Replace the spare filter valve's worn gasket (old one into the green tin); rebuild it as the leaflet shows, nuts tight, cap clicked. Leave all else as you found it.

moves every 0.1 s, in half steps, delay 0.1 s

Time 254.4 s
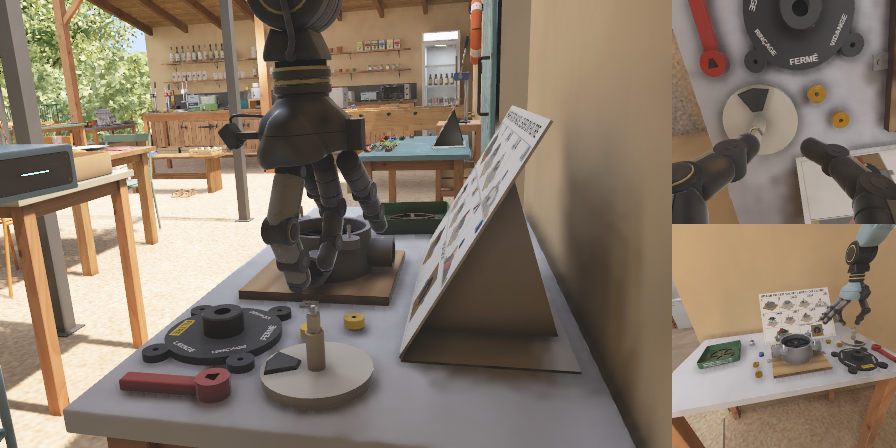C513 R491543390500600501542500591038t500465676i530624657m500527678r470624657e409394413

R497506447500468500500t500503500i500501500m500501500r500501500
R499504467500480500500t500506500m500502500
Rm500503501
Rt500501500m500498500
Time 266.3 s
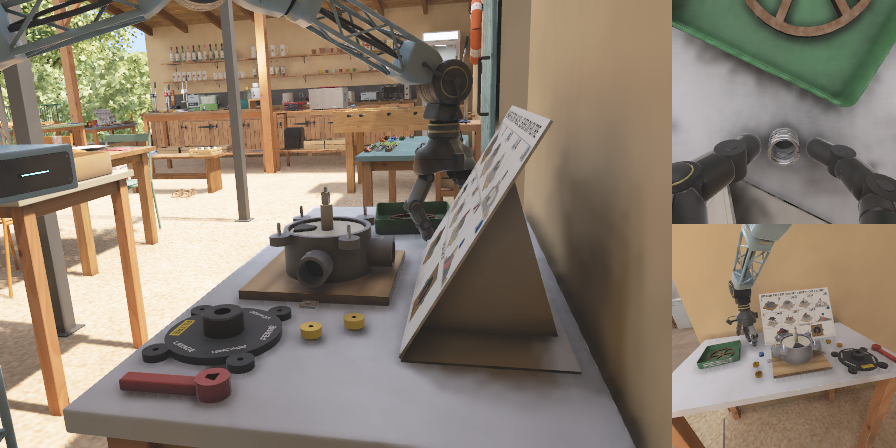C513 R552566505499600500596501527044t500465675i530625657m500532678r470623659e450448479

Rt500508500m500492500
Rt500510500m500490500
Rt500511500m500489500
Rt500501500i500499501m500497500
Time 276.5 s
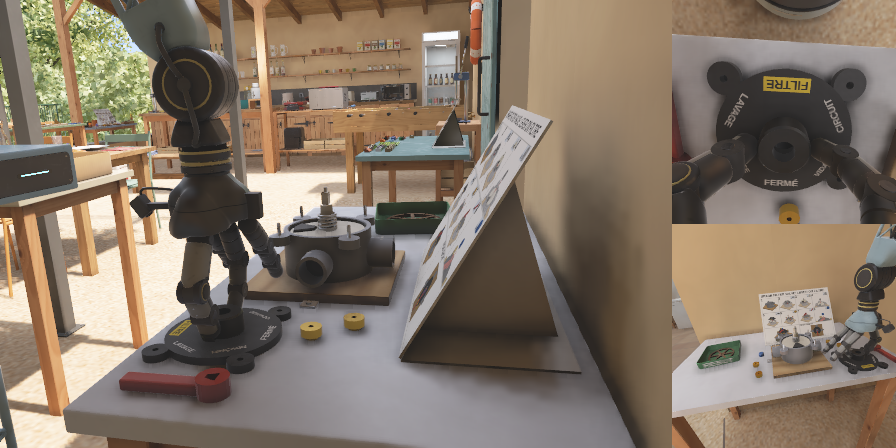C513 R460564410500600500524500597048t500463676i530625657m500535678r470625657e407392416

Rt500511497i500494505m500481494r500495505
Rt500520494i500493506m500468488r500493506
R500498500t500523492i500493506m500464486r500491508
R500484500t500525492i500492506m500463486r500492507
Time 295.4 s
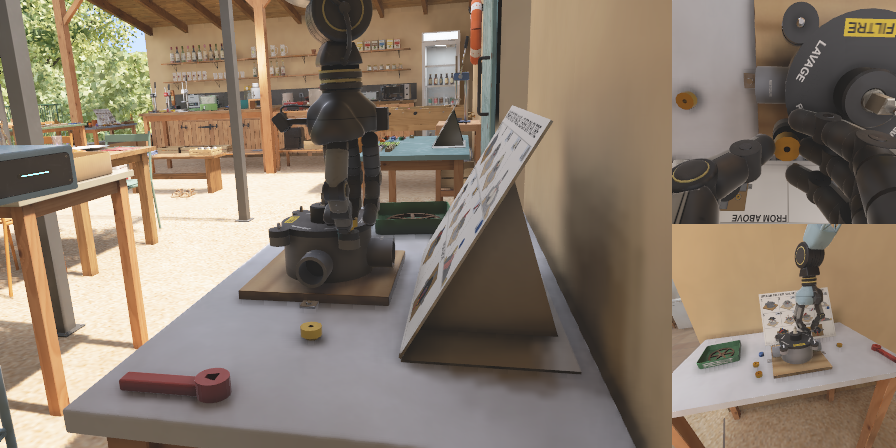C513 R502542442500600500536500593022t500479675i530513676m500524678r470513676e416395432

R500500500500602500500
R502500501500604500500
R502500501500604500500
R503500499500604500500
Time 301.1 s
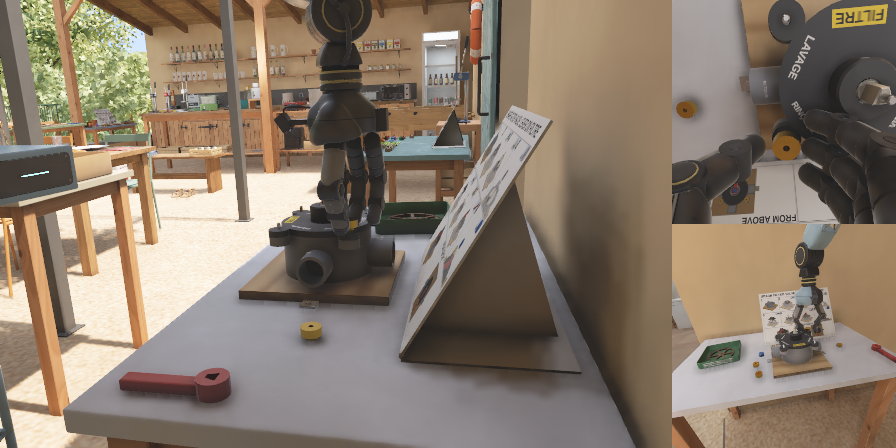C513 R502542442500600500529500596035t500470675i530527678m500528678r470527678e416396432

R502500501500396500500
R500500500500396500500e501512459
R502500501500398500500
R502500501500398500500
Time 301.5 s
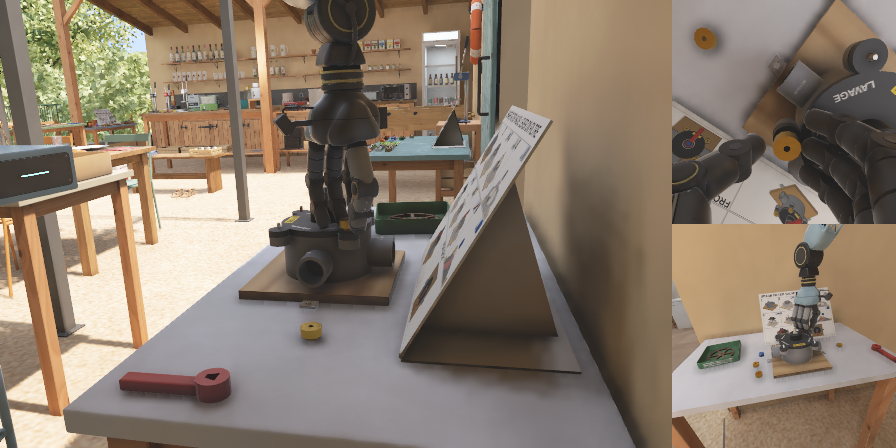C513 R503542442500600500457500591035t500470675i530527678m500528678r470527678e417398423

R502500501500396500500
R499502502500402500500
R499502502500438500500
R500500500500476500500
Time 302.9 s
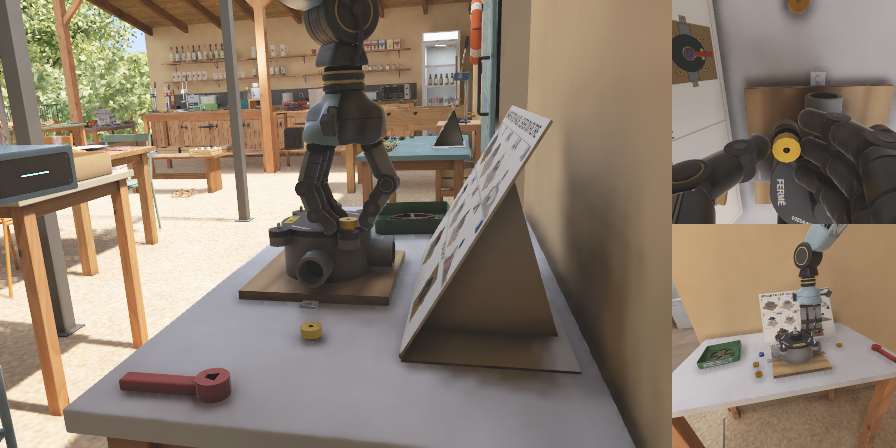C513 R503542443500600500405500532026t500476675i530521678m500525679r470520678e417402412

R499500497500544500500t500500499i500499500m500495499r500500499
R498500499500578500500t500504497i500498499m500491498r500497499
R498500499501598498500t500509496i500496498m500489497r500496498
R498498499501604498500t500511496r500495499
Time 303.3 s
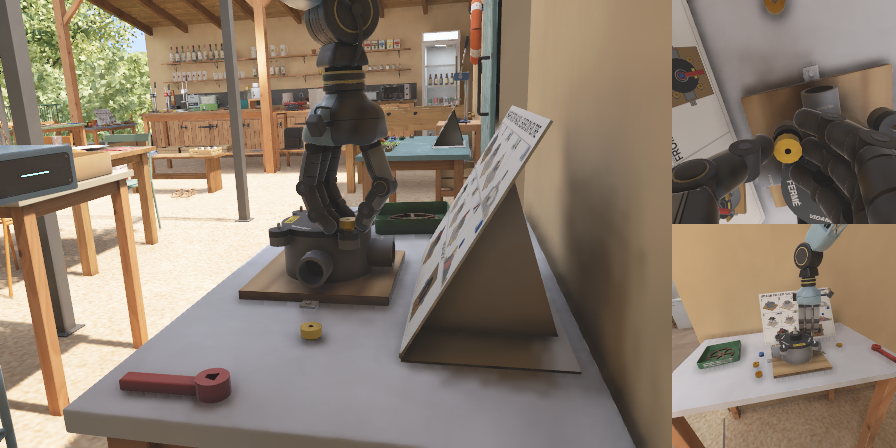C513 R503542442500600500418500557024t500479675i530518678m500526678r470517677e417401416

R497498498500604500500t500511496i500496498m500490497
R498498499500604500500i500497499m500489497r500497499
R498498499500604500500m500488497
R497498501500604500500
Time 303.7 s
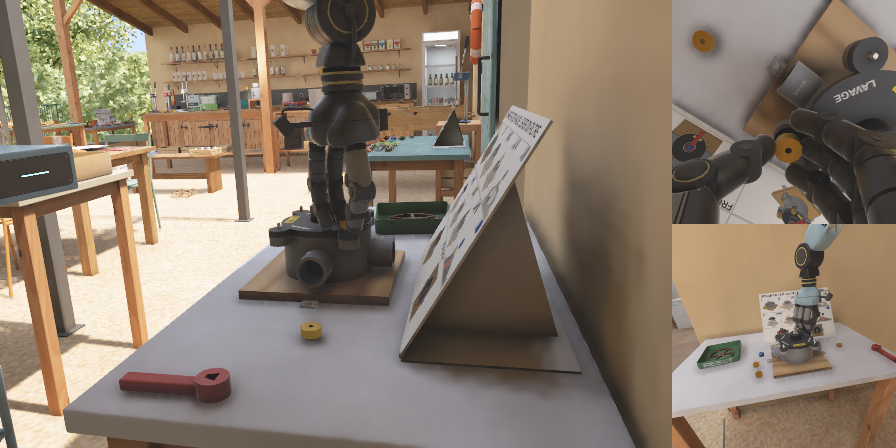C513 R503543442500600500477500597022t500481675i530513676m500526678r470513676e417397425

R499498502500602500500
R499498502500602500500
R499498502500604500500
R499498502500604500500
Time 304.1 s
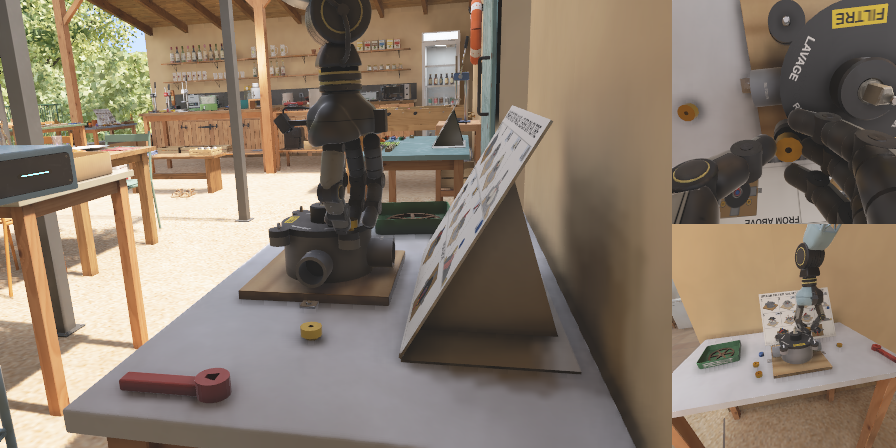C513 R502543442500600500547500588022t500481675i530512675m500526679r470512676e416395434

R499498502500604500500
R502498501500604500500
R502498501500604500500
R502498501500604500500
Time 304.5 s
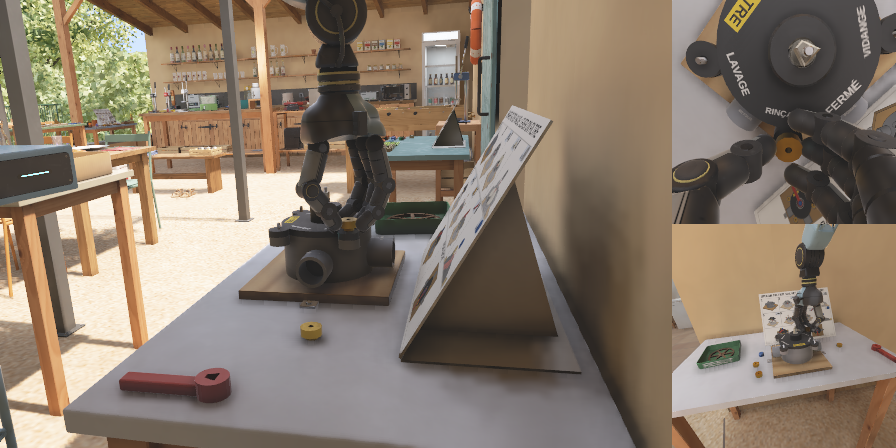C513 R501543443500600500594500534022t500481675i530512675m500526679r470512676e417394444

R502498501500604500500e502502555
R502498501500604500500
R503498502500602500500
R503498499500604500500
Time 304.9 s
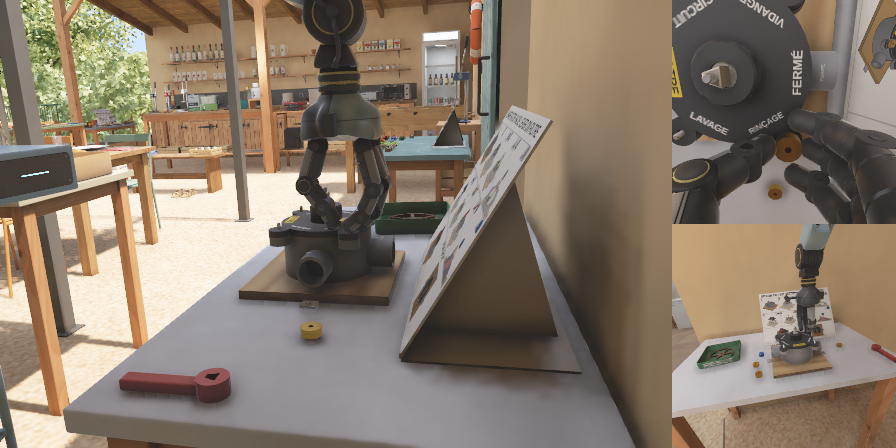C513 R502543443500600500593500462022t500480675i530512675m500526679r470512676e417394454

R503498499500604500500
R503498499500604500500
R504498498500602500500
R504498498500604500500
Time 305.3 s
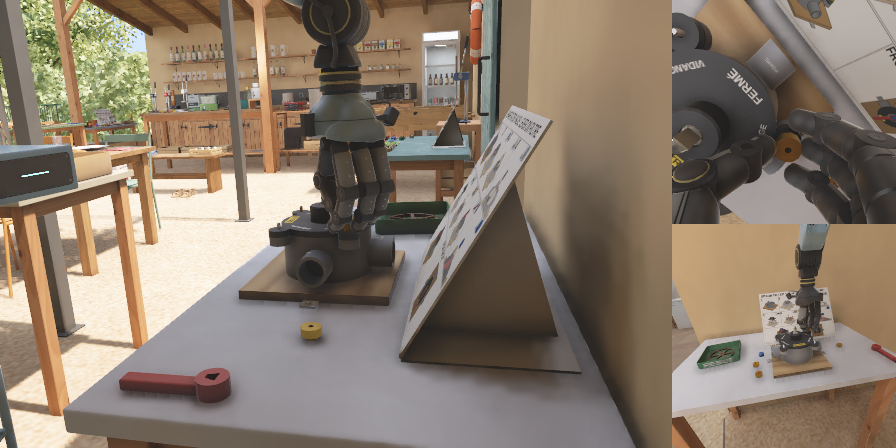C513 R502543444500600500544500410022t500480675i530512675m500525679r470512676e418396463

R502498497500604500500
R502500497500604500500
R502500497500602500500
R502498497500604500500
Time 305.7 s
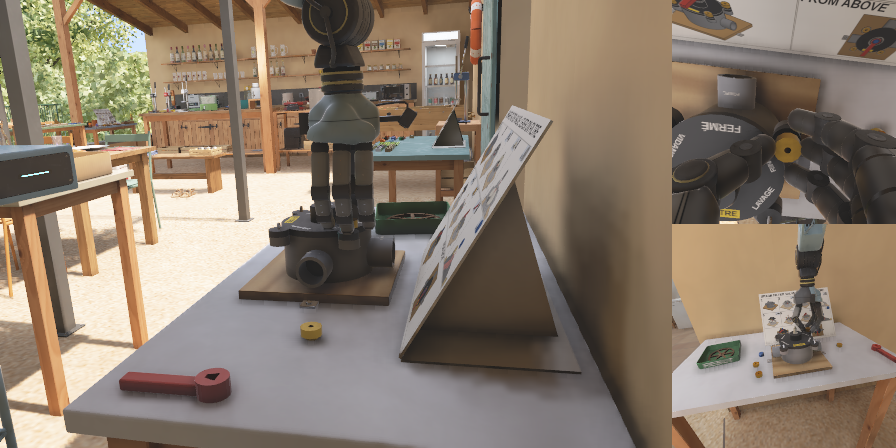C513 R503543444500600500473500404022t500480675i530512675m500525679r470512676e419399473

R502498497500604500500e505524554
R500498496500604500500r500499500
R500500496500602500500
R500500496502604501500
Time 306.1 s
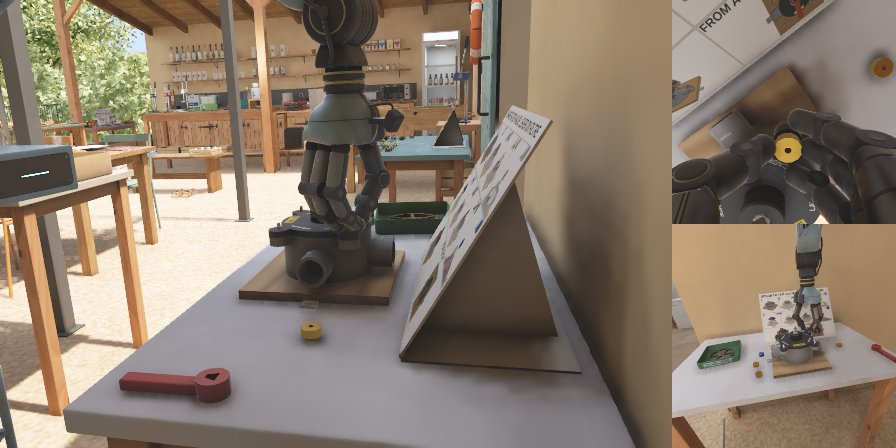C513 R503543443500600500415500447022t500480675i530512675m500526679r470512676e420403483

R500498496502592501500
R499498497500554500500
R500498500498520499500
hold
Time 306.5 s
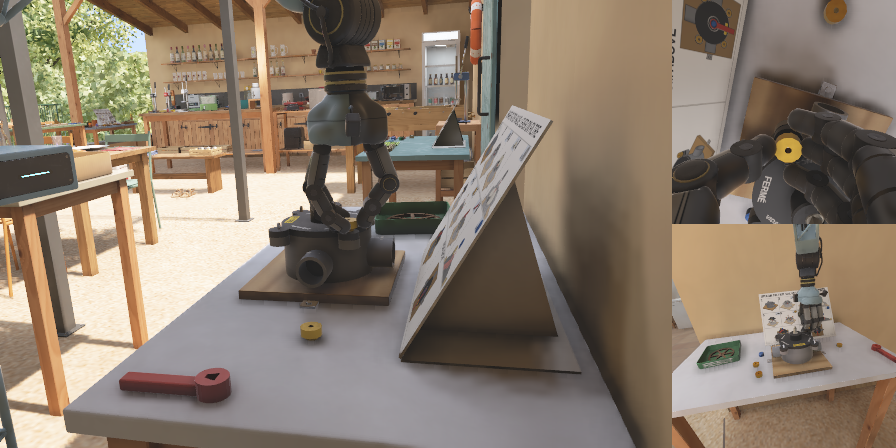C513 R504543443500600500400500503022t500480675i530512675m500526679r470511676e421407490

hold
R498498499501496498500t500509497
R497498501501490498500t500504499m500495499
R497498501500458500500t500499500m500500501
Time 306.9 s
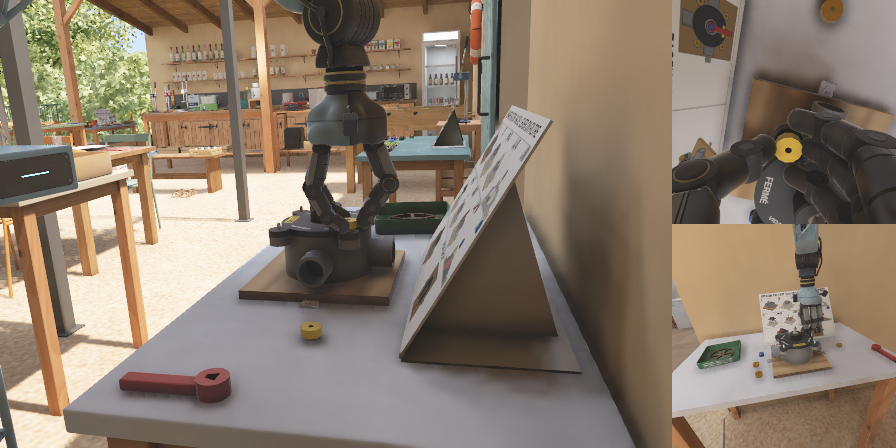C513 R504543443500600500400500504022t500480675i530512675m500526679r470511676e421407491

R497500501500424500500i500501500m500501500r500501500
R497500501500402500500m500501500
R497498501500398500500t500500499i500502500m500501499r500502500
R498498503498396499500t500499499i500503500m500502499r500503500e496480460
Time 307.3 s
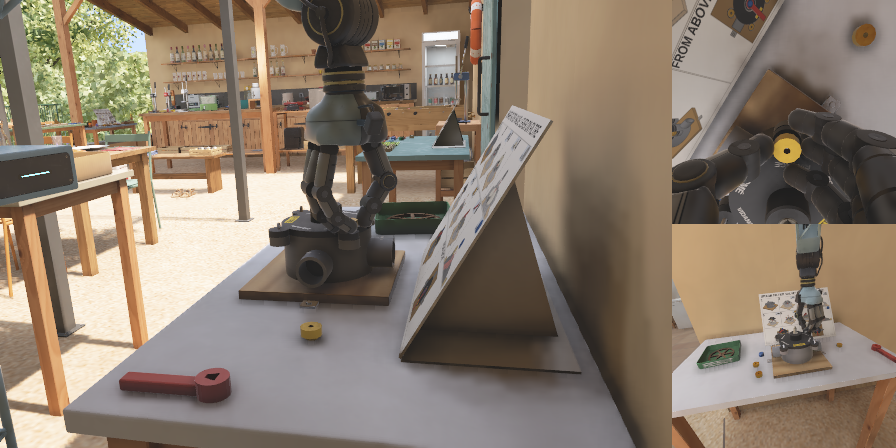C513 R503543443500600500408500461026t500478675i530513675m500527679r470511676e420404484

R496498502498396499500t500495500i500508501m500505500r500508501
R497500501500396500500t500492501i500511502m500504500r500512502
R498500499500396500500t500492501i500510502m500502500r500512502
R498500499500396500500t500496500i500507501m500499499
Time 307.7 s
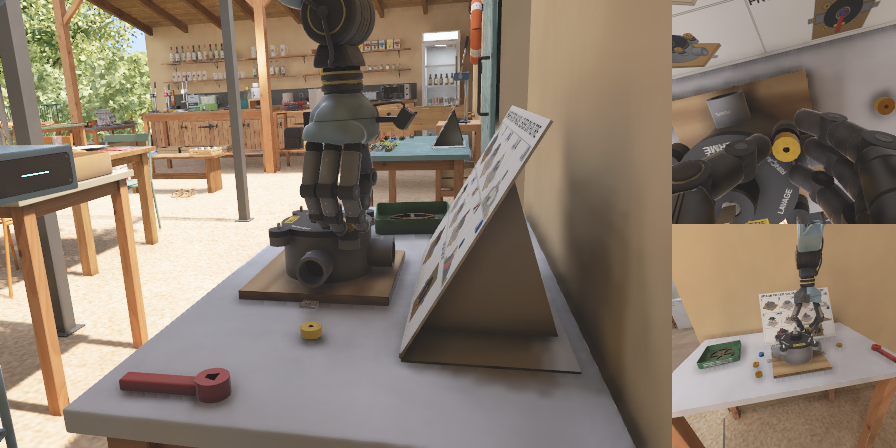C513 R503542443500600500458500409033t500474675i530519676m500531679r470518676e419400476

R496498500500396500500t500499500i500504501m500497499r500505501
R496498500500398500500
R498500499500398500500m500498500
R498500499500398500500i500501500
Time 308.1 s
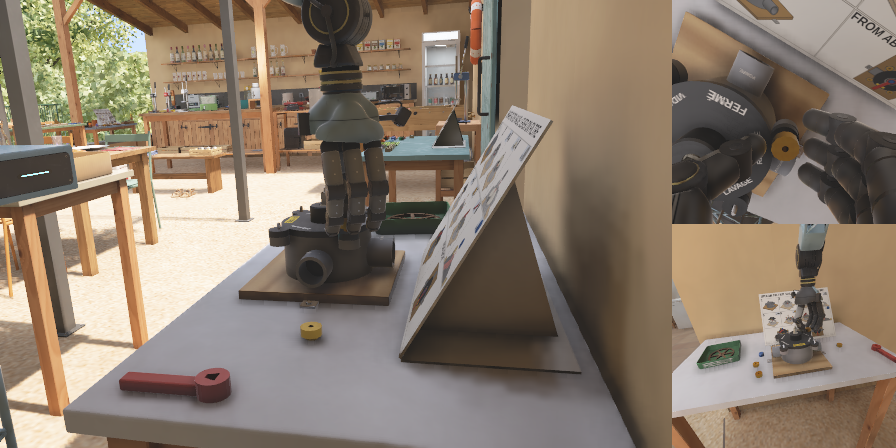C513 R502542443500600500529500404035t500470676i530526678m500529678r470527678e418396466

R499498497498396499500
R498498496498396499500
R498500499500396500500
R498500499499398502500
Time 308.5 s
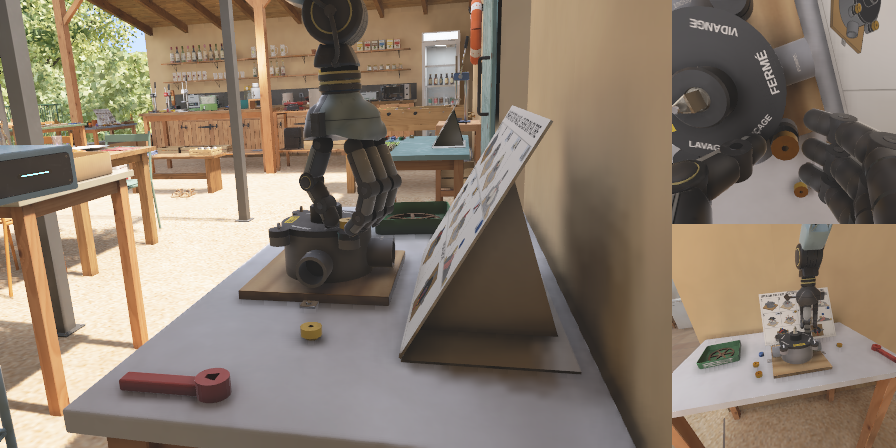C513 R502542443501600499586499448034t500470676i530527678m500528678r470527678e417395456

R499500497499398502500
R501498498500398500500
R502498497500396500500
R500500496500396500500
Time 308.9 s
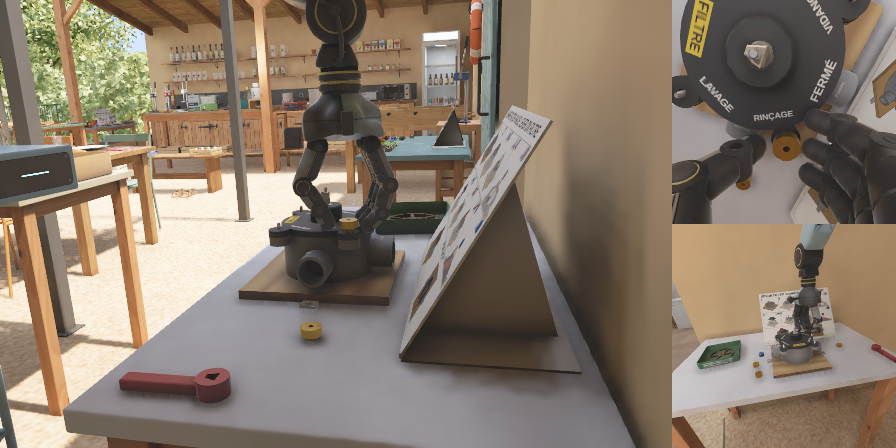C513 R502543443500600500598500518034t500470676i530527678m500528678r470527678e417394446

R501500498500396500500
R501500498500398500500
R501500498500398500500e500506461
R500500500499398502500
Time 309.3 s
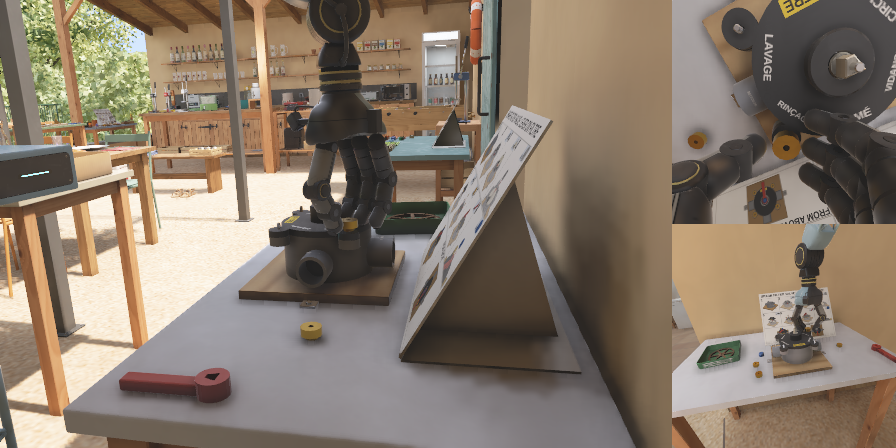C513 R502542442500600500561500579034t500470676i530527678m500528678r470527678e416395436

R502500501499396502500
R503500499500396500500
R501500498500396500500
R500500500500398500500
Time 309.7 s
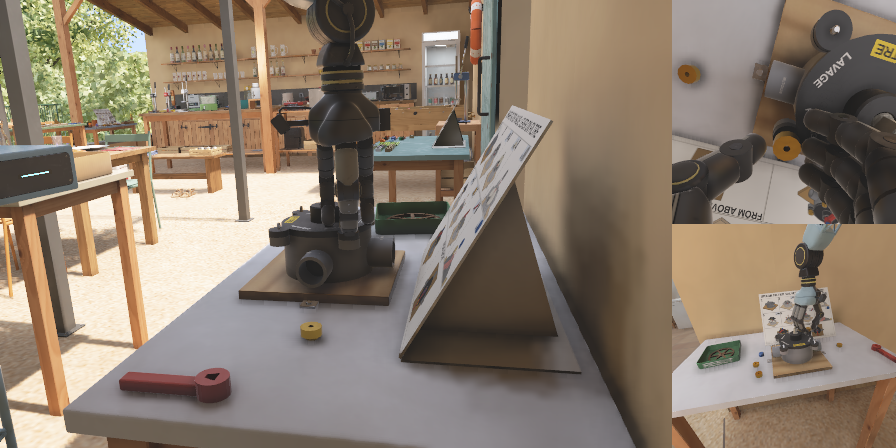C513 R503542442500600500493500600034t500470676i530527678m500528678r470527678e417397428

R501500503500398500500
R502502501500396500500
R502500501500396500500
R502500501500404500500
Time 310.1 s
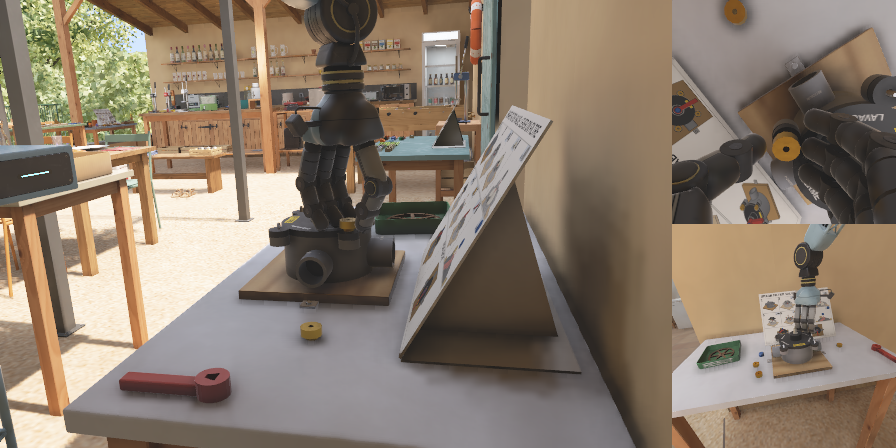C513 R503542442500600500428500569034t500470676i530527678m500528678r470527678e417400418

R500500500500438500500
hold
R499500502500496500500
hold
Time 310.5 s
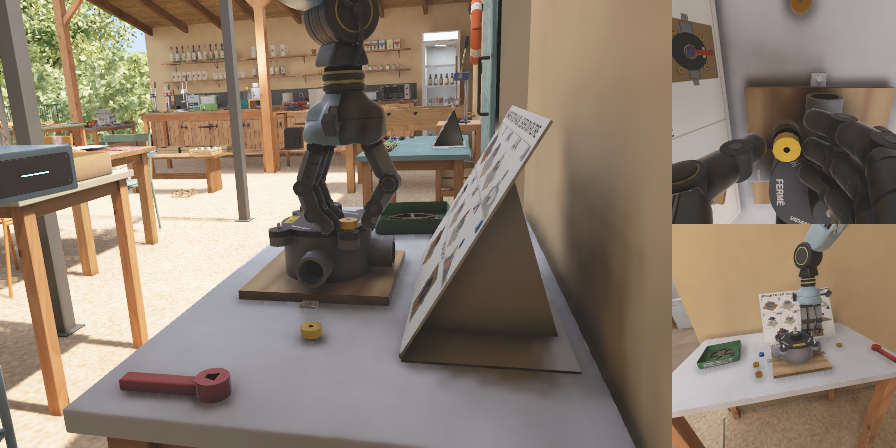C513 R503542443500600500405500530034t500470676i530527678m500528678r470527678e417402412

hold
R501500498500502500500t500503500i500497500m500497500r500497500
R501500498500504500500t500506500i500493500m500493500r500493500
R501500498500504500500t500509500i500490500m500490500r500490500
R500500500500504500500t500500499i500501500m500499500r500500499
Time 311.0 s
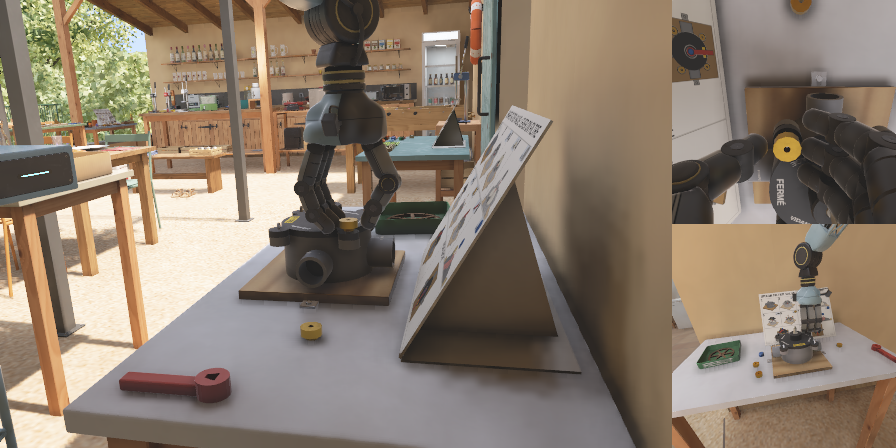C513 R503542442500600500405500531030t500473676i530525678m500526678r470525678e417402412

R500500500500504500500t500502498i500502499m500499498r500501499
R501500498500510500500t500505498i500501499m500496498r500500499
R501500498501542498500t500510497i500496499m500494498r500496499
R501500498501578498500t500508497i500496499
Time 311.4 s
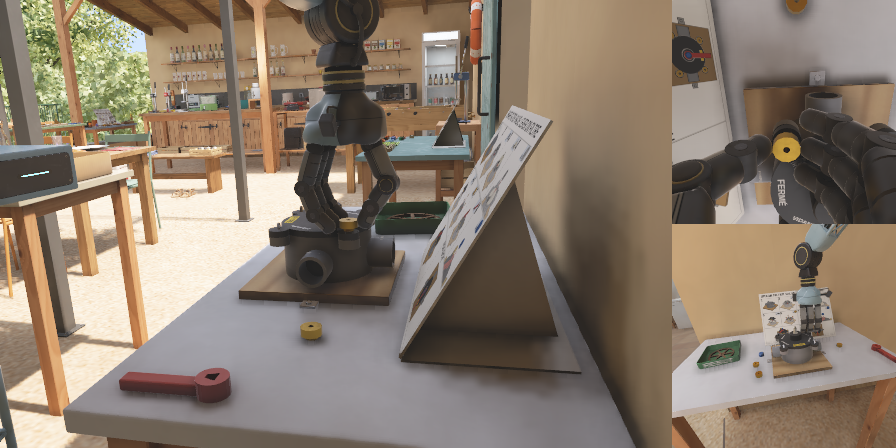C513 R503542442500600500406500535025t500477674i530523677m500525678r470522677e417402412

R498500499500600500500t500508498i500495499m500490498r500495499
R498500499500604500500i500496499
R498500499500604500500m500489497
R498498499500604500500t500508498i500497500m500488497r500498500
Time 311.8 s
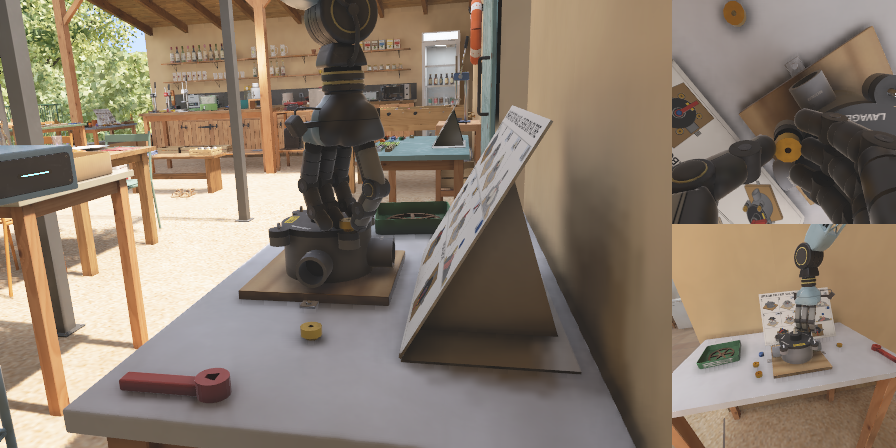C513 R503543442500600500444500583022t500480674i530518676m500526678r470517676e417399420

R498500499500604500500r500498500
R497500501500604500500t500508497i500498500m500487497
R497500501500604500500t500509497r500498500
R499500502500604500500i500499500m500486497
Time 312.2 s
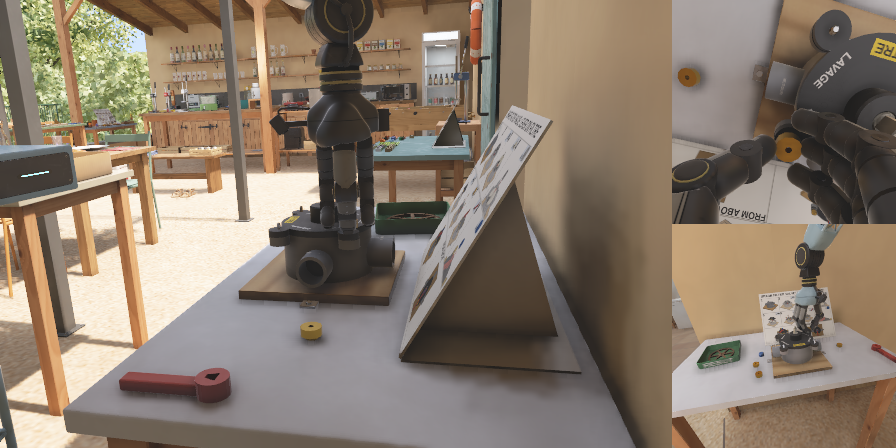C513 R502542442500600500513500599022t500481674i530515676m500526679r470515676e416396430

R499500502500602500500
R500500500500602500500
R500500500500604500500
R502500501500604500500
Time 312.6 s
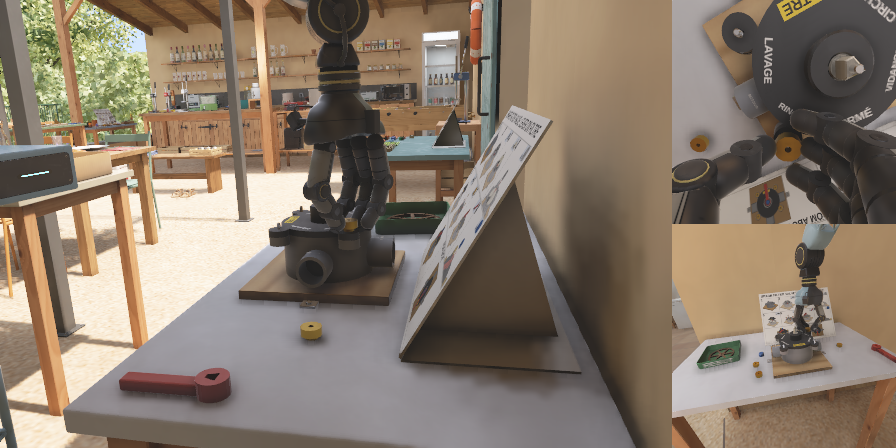C513 R502542442500600500576500565022t500480674i530514676m500526679r470513676e416395439

R502500501500604500500t500510497i500499500m500486496r500499500e502498555
R502500501500604500500
R502500501500604500500
R503502499500604500500
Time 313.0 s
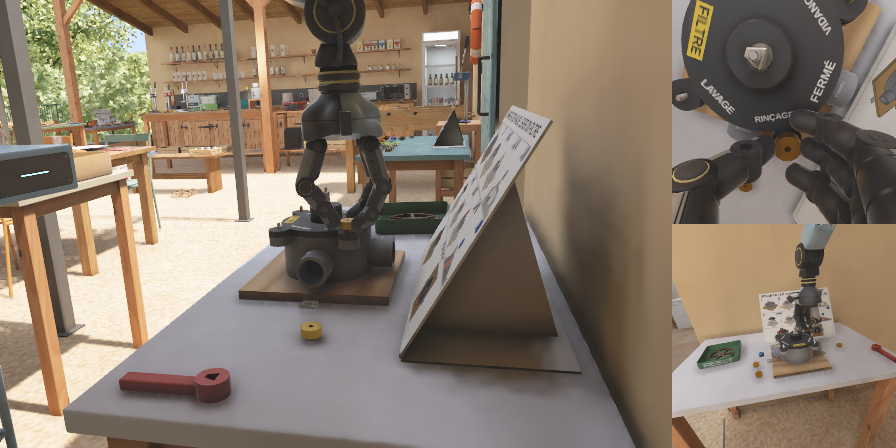C513 R502542443500600500600500498022t500480675i530514676m500525679r470513676e417394449

R503502499500604500500
R503502499500604500500
R501502498500604500500
R501502498500604500500
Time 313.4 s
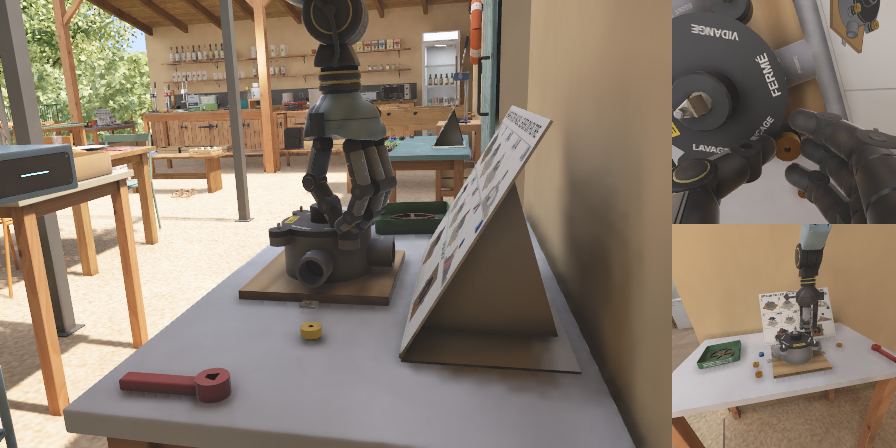C513 R502542444500600500573500432022t500480675i530513676m500525679r470513676e417395458

R501502498500604500500
R501502498500604500500
R502502497500602500500
R502502497500602500500
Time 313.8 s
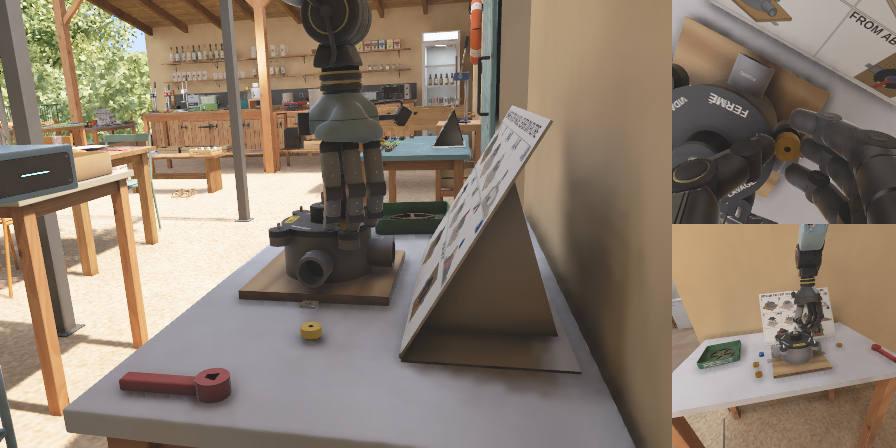C513 R503542444501600500509500400022t500480675i530513676m500525679r470512676e418397468

R502502497502604501500
R502502497502604501500e507524555
R502502497502604501500
R499502497499604502500
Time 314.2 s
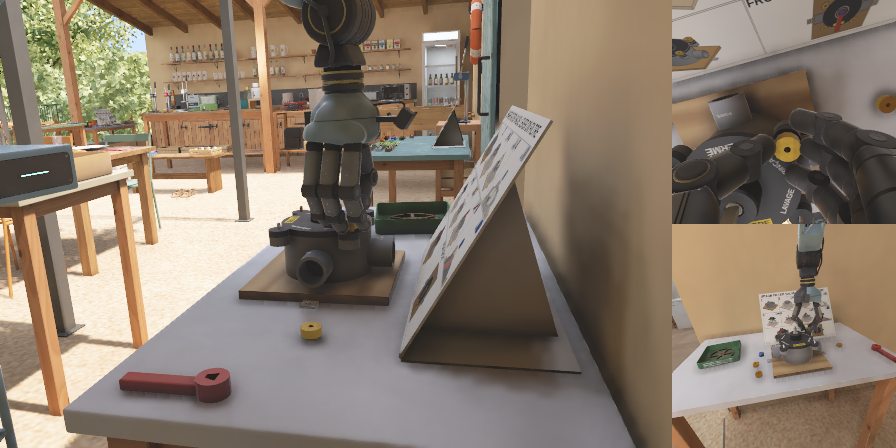C513 R503542443500600501440501420022t500480675i530513676m500525679r470512676e419400478

R500502496499604502500t500511496i500499500m500485496r500499500
R499502497500602500500
R499502497500590500500
R498502499500556500500
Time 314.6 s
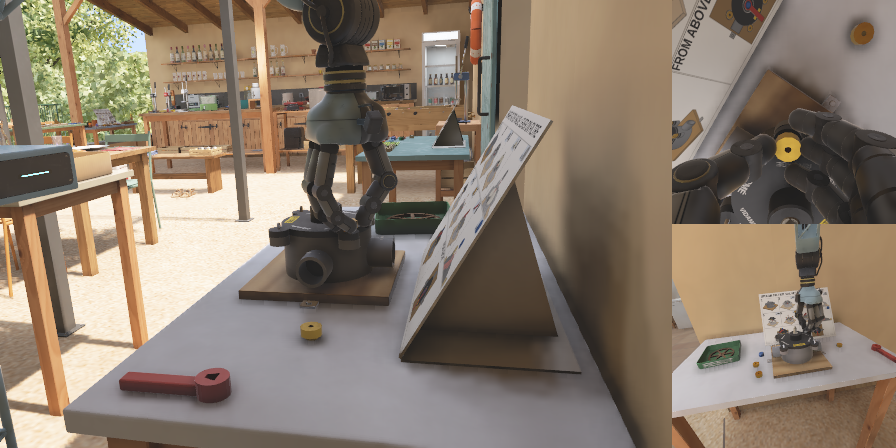C513 R504542443500600500402500480022t500481675i530513676m500526679r470512676e420406488

R500502500
hold
hold
hold
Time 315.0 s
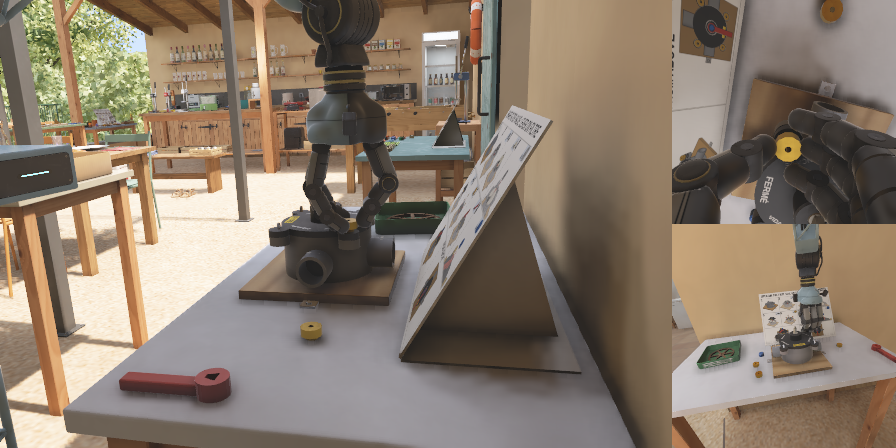C513 R504542442500600500400500505022t500481675i530512676m500526679r470512676e421408491

R497502501500498500500t500510497i500499500m500485496r500499500
R497502501500490500500t500504499m500493499
R497502501500458500500t500500499i500501500m500501500r500501500
R497502501500424500500t500500499
R497502501500402500500t500500499i500502500m500501500r500502500
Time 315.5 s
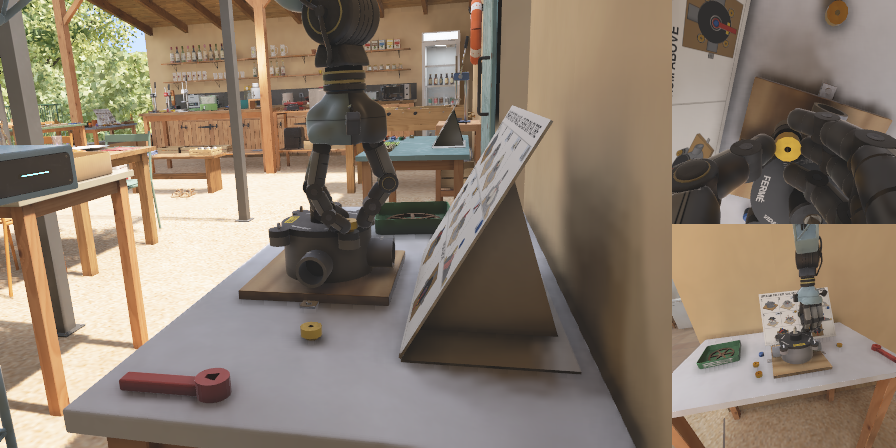C513 R503542443500600500400500494023t500480675i530512676m500526680r470511676e421407490

R496500502500396500500t500499500i500502500m500501500r500502500
R496498502500394500500t500499500i500503500m500502500r500503500
R496498502500394500500t500495500i500508500m500505499r500508500
R497498501500396500500t500492500i500511501r500512501
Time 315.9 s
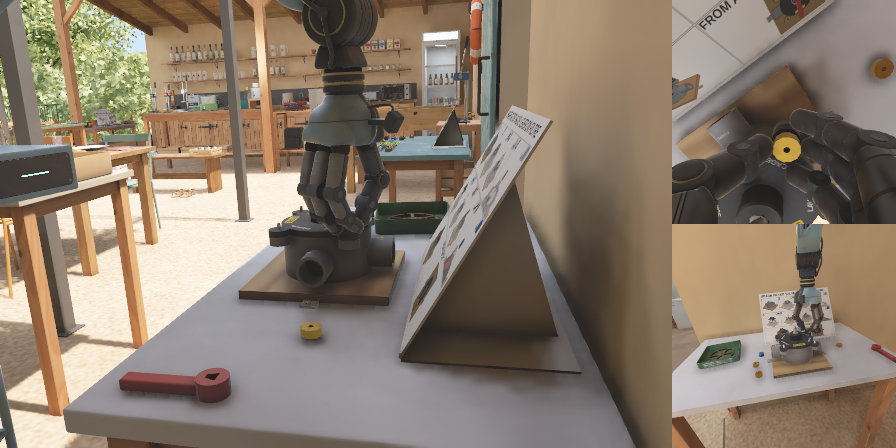C513 R503543443500600500428500431027t500477675i530514676m500528680r470514676e420402480

R497498501500396500500t500491500i500510502m500502499r500511502
R498498499500396500500t500496500i500507501m500499499e495486457
R498500499500396500500i500504501m500497499r500504501
R497500501500398500500
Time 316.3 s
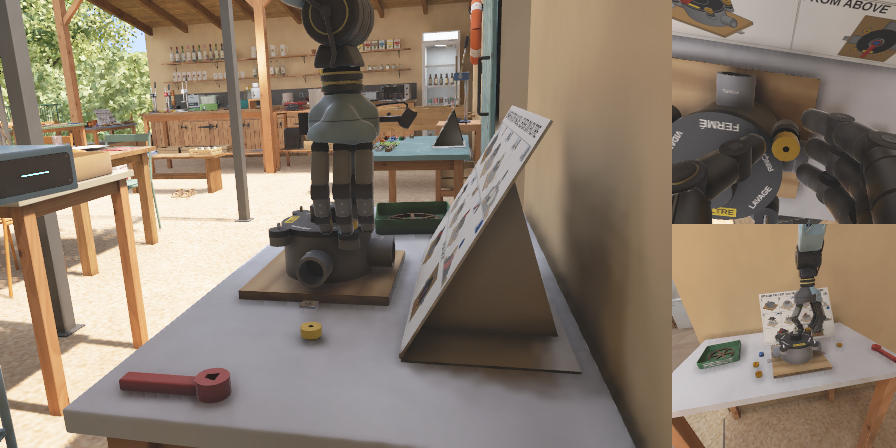C513 R503543443500600500493500400038t500469675i530525678m500531678r470525678e419398470

R498500499500398500500m500498500
R498498496500396500500
R498498499500396500500
R498498499500398500500
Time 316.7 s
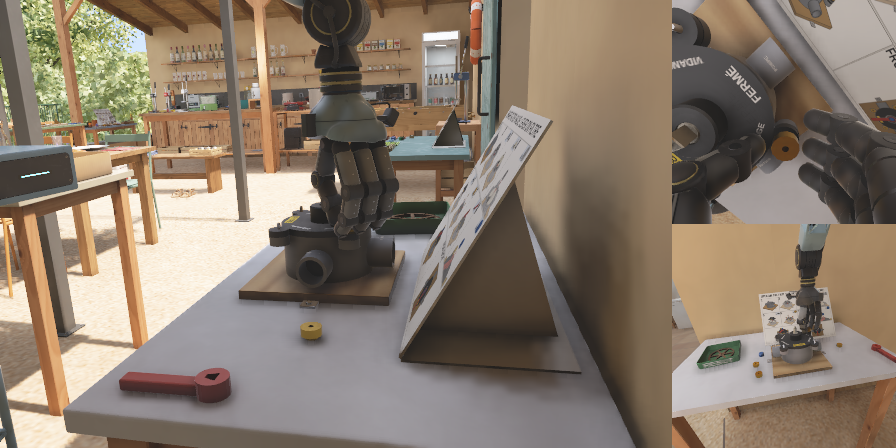C513 R502543443500600500561500421036t500469675i530527678m500528678r470527678e418396461

R499500497500398500500
R499500497500396500500
R499500497500396500500
R499500497500398500500
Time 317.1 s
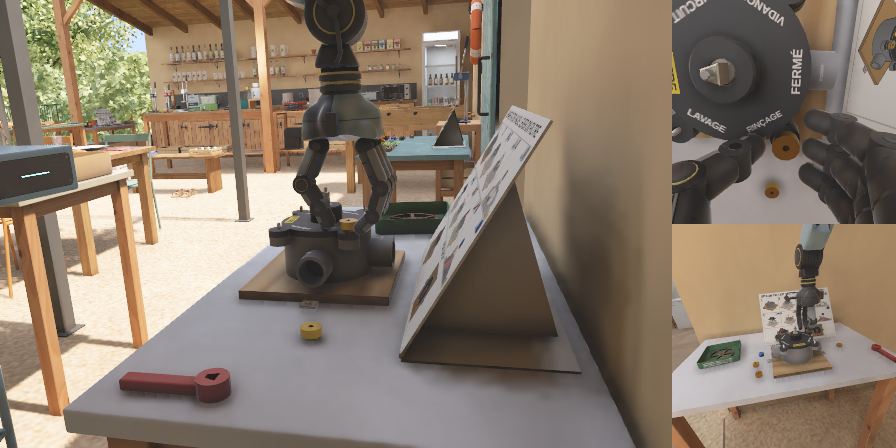C513 R502543443500600500598500482035t500469675i530527678m500528678r470527678e417395451

R499500497500398500500
R501500498500396500500
R501498498500396500500
R502500497500398500500
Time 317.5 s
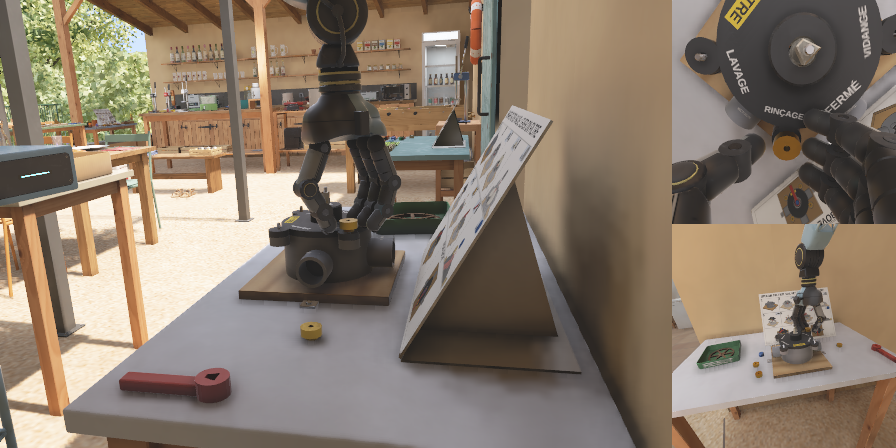C513 R502543443500600500585500552035t500469675i530527678m500528678r470527678e417395442

R501500498500398500500
R501500498500396500500
R502500501500396500500
R501500498500398500500
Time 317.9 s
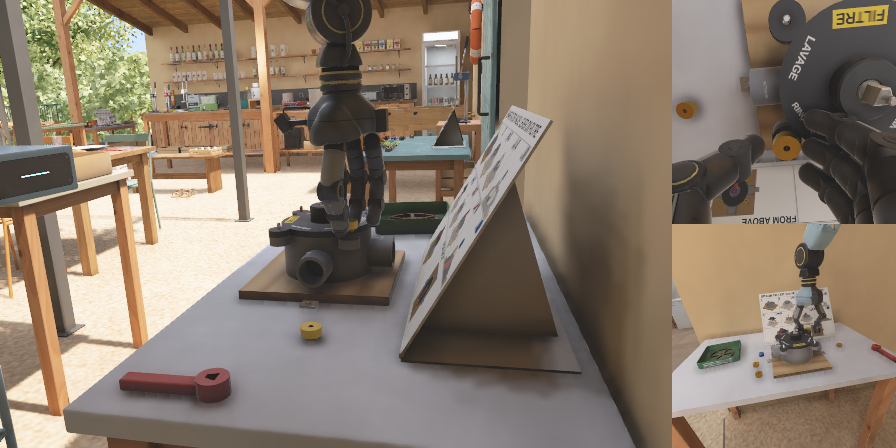C513 R502542442500600500529500596035t500469675i530527678m500528678r470527678e416396432

R502500501498398499500e502510462
R502500501498396499500
R501502503500396500500
R501502498500398500500
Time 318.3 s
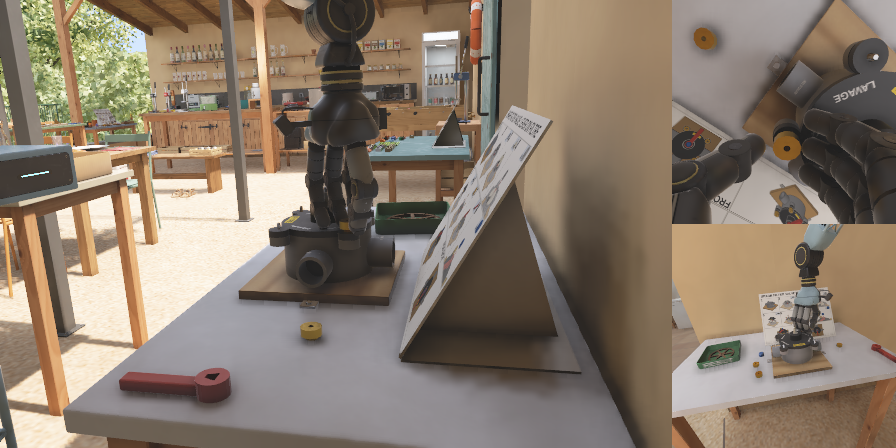C513 R503542442500600500458500591035t500470675i530527678m500528678r470527678e416398423

R500500500500398500500
R501500503500404500500
R501500503500436500500
R500500500500474500500
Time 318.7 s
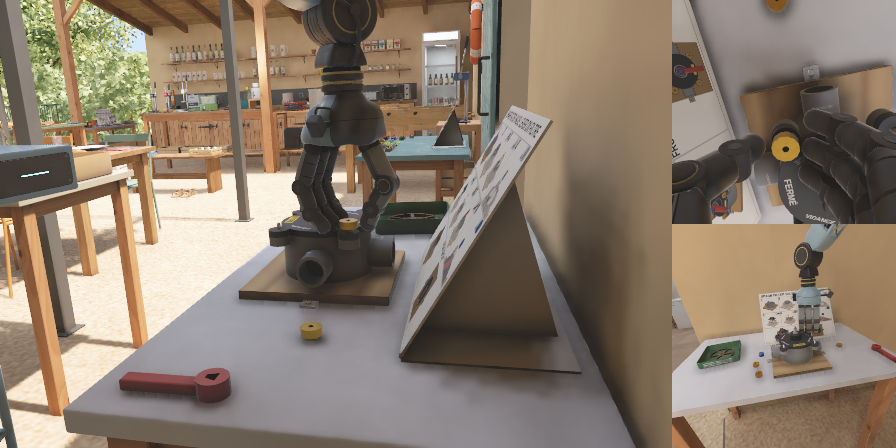C513 R503543443500600500409500541035t500470675i530527678m500528678r470527678e417402413

hold
hold
hold
hold
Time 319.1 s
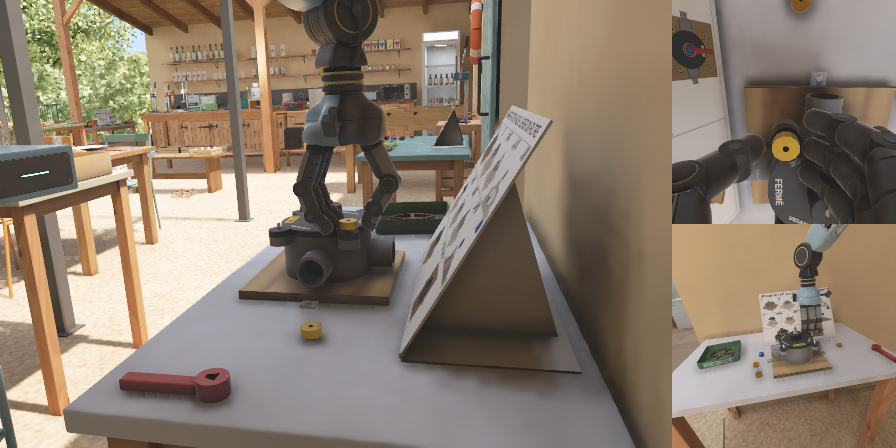C513 R503543443500600500405500530035t500470675i530527678m500528678r470527678e417402411

R501498498500502500500i500499500m500498500r500498500
R503500499500504500500t500504500i500495500m500495500r500495500
R503500499500504500500t500508500i500492500m500492500r500492500
R500500500500504500500t500511500i500490500r500495500
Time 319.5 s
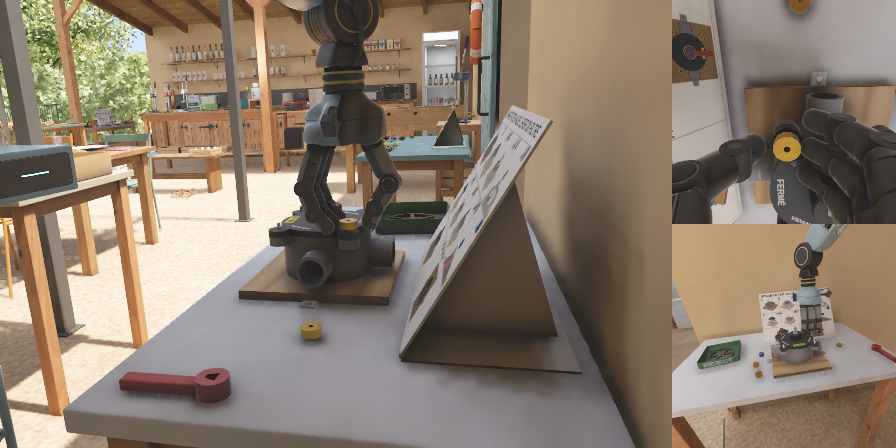C513 R503543443500600500405500532032t500471675i530525678m500526678r470524678e417402411

R501498498500504500500t500509500i500495500m500501499r500495500
R501500498500510500500t500504500i500496500m500501499r500495500
R501502498500542500500t500501500i500499500m500495499r500499500
R498500499500578500500t500504498i500497499m500490498r500498499
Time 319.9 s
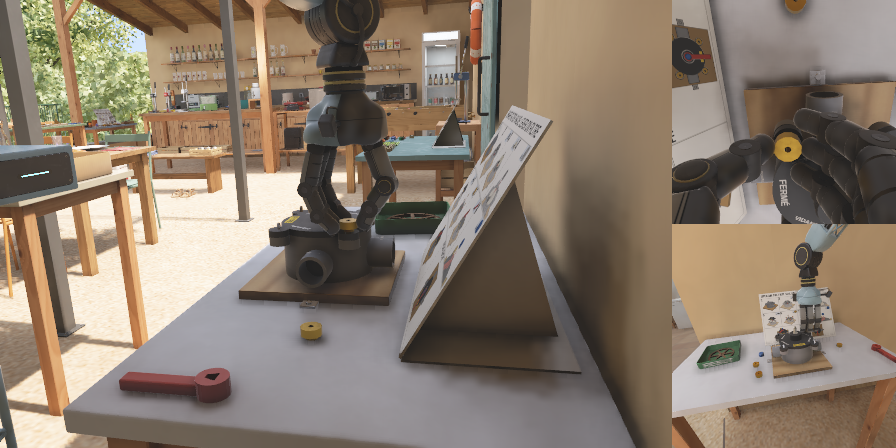C513 R503543442500600500407500537025t500479676i530517678m500527678r470518678e417402412

R497498501500598500500t500509496i500495498m500488497r500496498
R498498499500604500500t500511495
R498498499500604500500t500512495i500495498m500488497r500496498
R498498499500604500500t500511496i500497499r500497499
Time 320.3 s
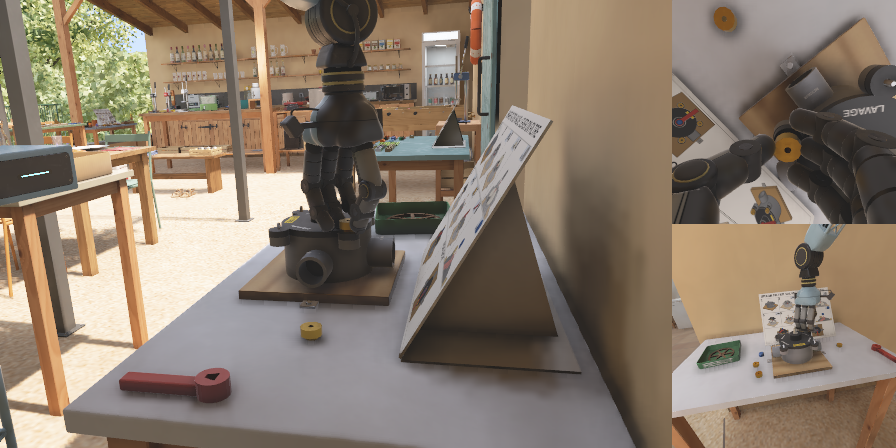C513 R503543442500600500452500588022t500480675i530513676m500525679r470514676e417399420

R498498499500604500500m500487497
R497498501500604500500r500499500
R497498501500604500500
R499498502500604500500
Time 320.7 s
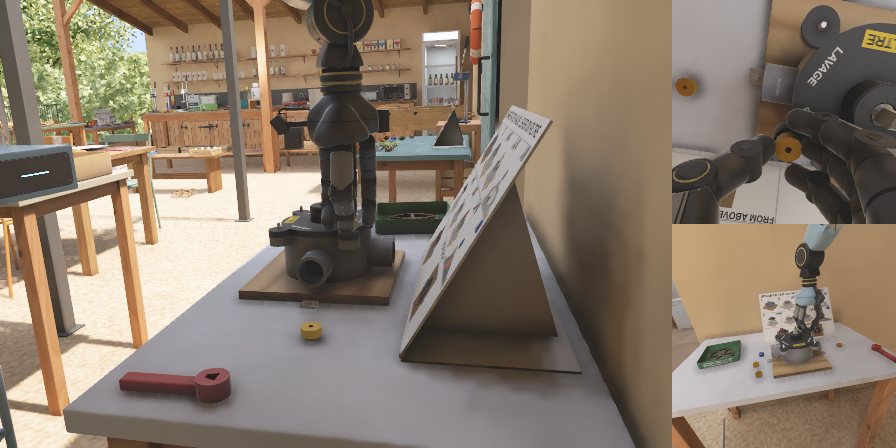C513 R502543442500600500522500597022t500480675i530511675m500526679r470512676e417396429

R499498502500604500500e499490557
R499498502498602499500
R499498502498602499500
R502498501500604500500
